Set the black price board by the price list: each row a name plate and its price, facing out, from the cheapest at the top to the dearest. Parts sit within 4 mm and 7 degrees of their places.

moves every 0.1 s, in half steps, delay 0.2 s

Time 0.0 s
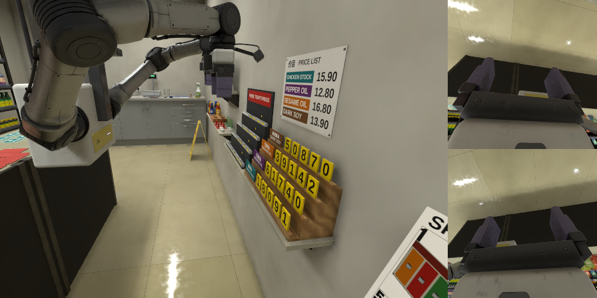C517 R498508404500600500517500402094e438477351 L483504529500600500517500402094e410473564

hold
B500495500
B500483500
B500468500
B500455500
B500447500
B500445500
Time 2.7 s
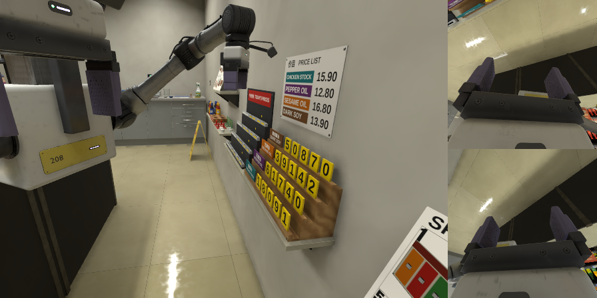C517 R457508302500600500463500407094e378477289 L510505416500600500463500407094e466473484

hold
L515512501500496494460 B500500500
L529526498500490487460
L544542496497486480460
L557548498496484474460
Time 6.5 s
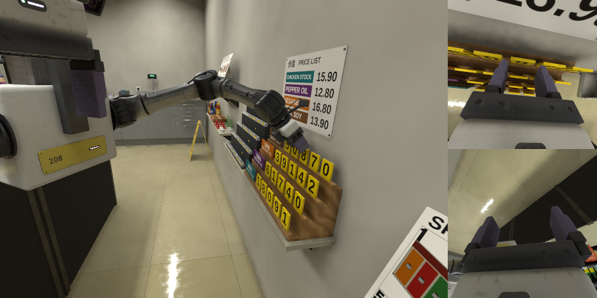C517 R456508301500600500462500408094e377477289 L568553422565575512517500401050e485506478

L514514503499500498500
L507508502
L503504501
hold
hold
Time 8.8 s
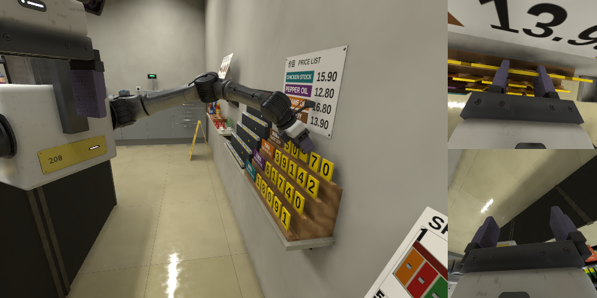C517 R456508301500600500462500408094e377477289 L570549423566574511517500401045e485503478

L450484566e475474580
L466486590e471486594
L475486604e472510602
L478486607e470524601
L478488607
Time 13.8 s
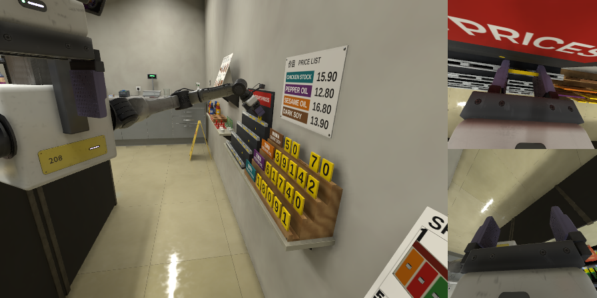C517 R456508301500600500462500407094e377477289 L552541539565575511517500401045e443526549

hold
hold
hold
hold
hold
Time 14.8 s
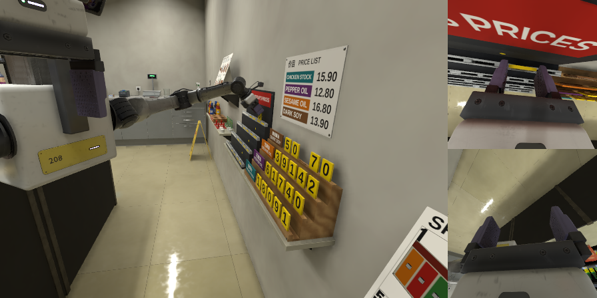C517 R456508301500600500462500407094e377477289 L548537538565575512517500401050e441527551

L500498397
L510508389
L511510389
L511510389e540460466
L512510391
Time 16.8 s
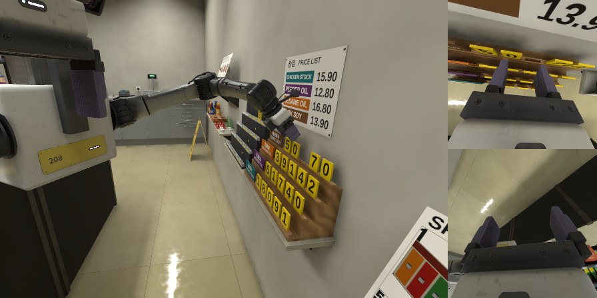C517 R456508301500600500462500408094e377477289 L562544425565575512517500402050e485505482

L522514395e506520385
L522514406
L522514421
L521516447
L521518471501500497500
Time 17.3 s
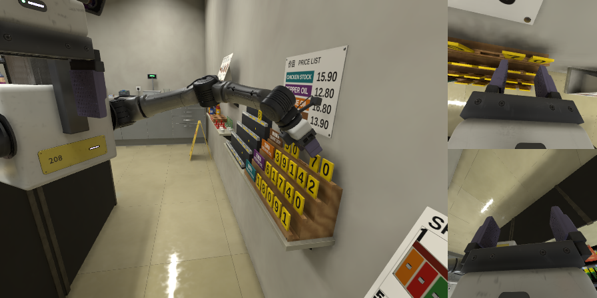C517 R456508301500600500462500408094e377477289 L568548397565575512517500402050e486511452

L515512488
hold
hold
hold
hold
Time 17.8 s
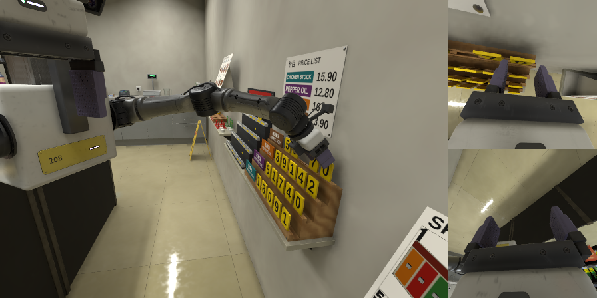C517 R456508301500600500462500407094e377477289 L572551391566574512517501402050e485515445

L512512504
L524526506
L526528505
L518522502
L513514501
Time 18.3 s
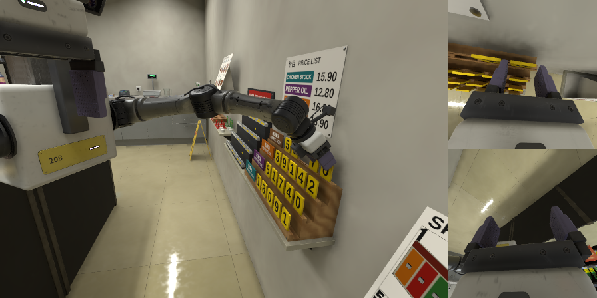C517 R456508301500600500462500408094e377477289 L575554392566574512517501402050e485519442

L507510502
L503504501
hold
L503498501498500501488
hold
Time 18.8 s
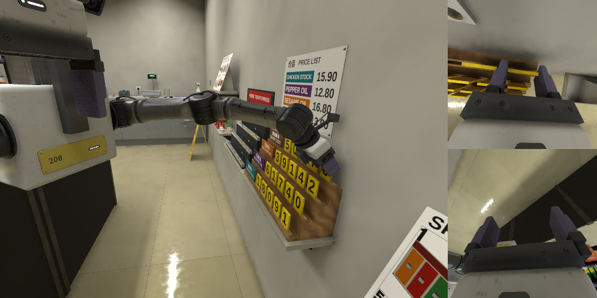C517 R456508301500600500462500407094e377477289 L577557392566574512517501401050e484521439

L500500500
hold
hold
hold
hold
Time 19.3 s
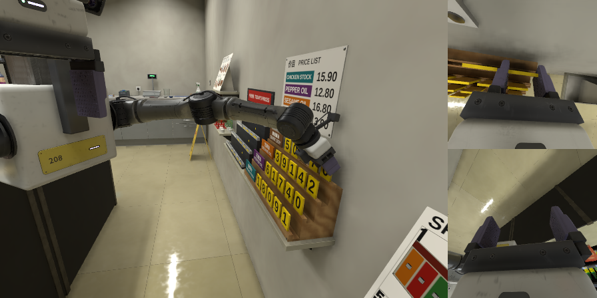C517 R456508301500600500462500407094e377477289 L577557392566575511517500401045e484521440

L500492500500500500490
L500482500
L500472500
L500472500
L500482500
L500494500
hold
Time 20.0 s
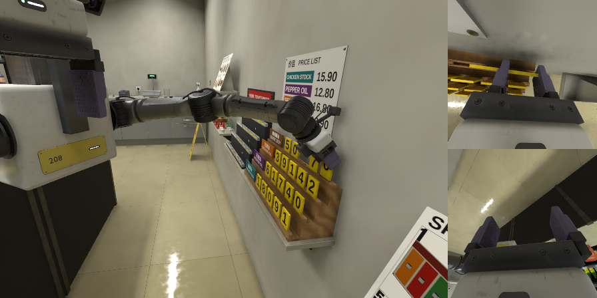C517 R456508301500600500462500408094e377477289 L577551392566575511517500401045e484519439

hold
L486486497
L470476499
L453474516e512450570
L444480538e509446597
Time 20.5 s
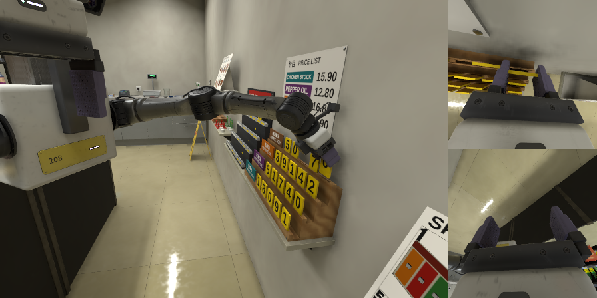C517 R456508301500600500462500408094e377477289 L573548392566574511517500401045e484516443

L451484570
L467488594
L478488607
L481488608e489484613
L481488608e483484607
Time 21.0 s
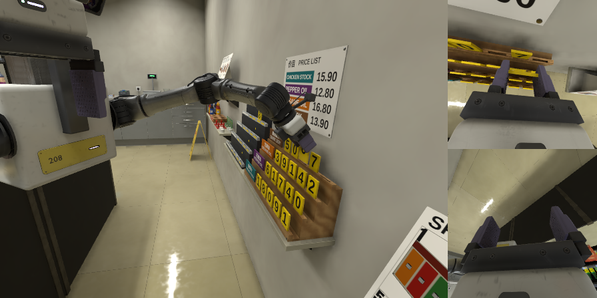C517 R456508301500600500462500407094e377477289 L563544411566574511517500401045e486506472

L481488608e478490605
L481488608e474496600
L481488608e468500597
L480488606e465506594
L482488605502500499500e462510591
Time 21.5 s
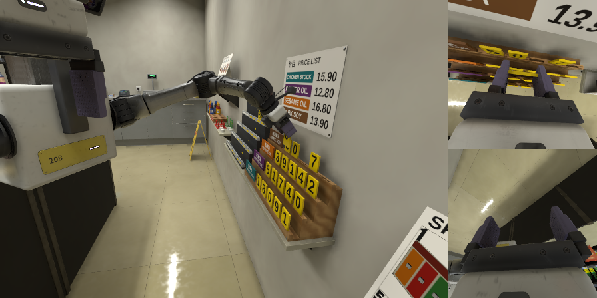C517 R456508301500600500462500408094e377477289 L558541440566574511517500401045e479503501

L482488605e458512586
L480488606e455516583
L480490606e451522580
L482488605e451524574
L482486605e451528568
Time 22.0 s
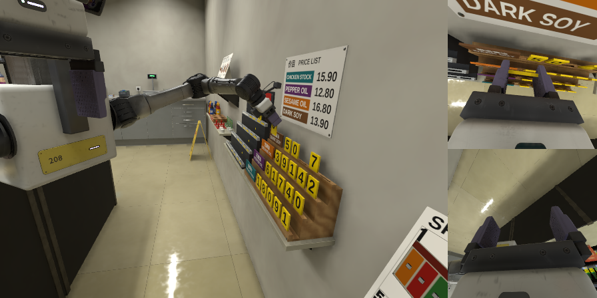C517 R456508301500600500462500407094e377477289 L552537469566574512517500401045e467507524

L482486605e447530565
L482488605e449532558
L482488605500500500500e450534553
L485488606
L489488607
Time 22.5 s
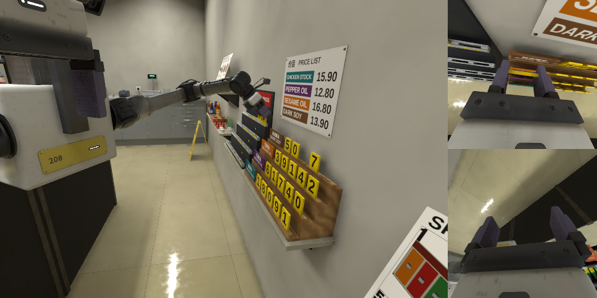C517 R456508301500600500462500407094e377477289 L547534497566574511517500401045e453516541

L501488604
L514490595
L535496566
L549504533
L538512509
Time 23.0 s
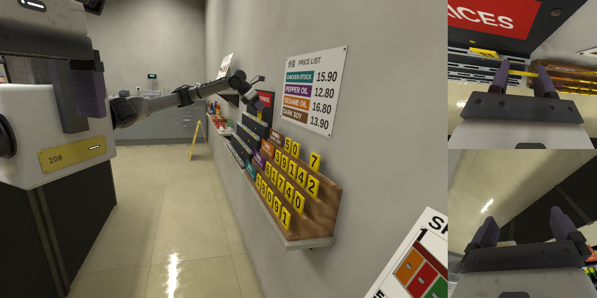C517 R456509301500600500462500407094e377477289 L550532523566574511516500401045e447522547

L517520500
L504516499
hold
L499500498
hold
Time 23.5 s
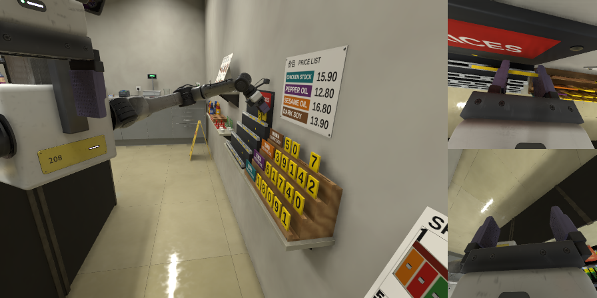C517 R456508301500600500462500407094e377477289 L555535524566574512517500401045e449521545

hold
hold
L500508500
L500516500
L499522498
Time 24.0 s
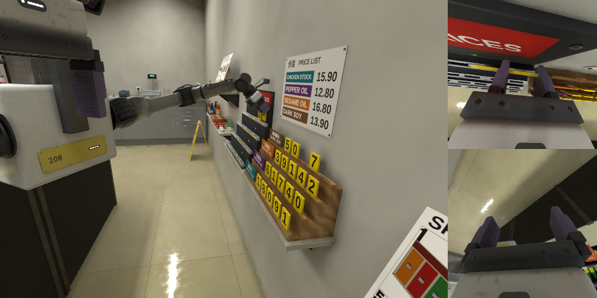C517 R456508301500600500462500407094e377477289 L555535524566574511517500401045e449521545

L500522500
L500520500
L500516500
L502510499
hold
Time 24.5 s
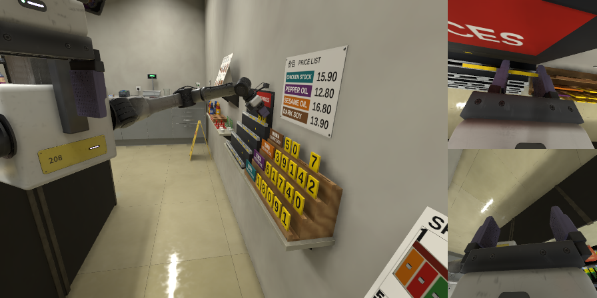C517 R456508301500600500462500408094e377477289 L555541524566574512517500401045e449523546

hold
L500500500500500500510
L500500500500500500505
hold
hold
hold
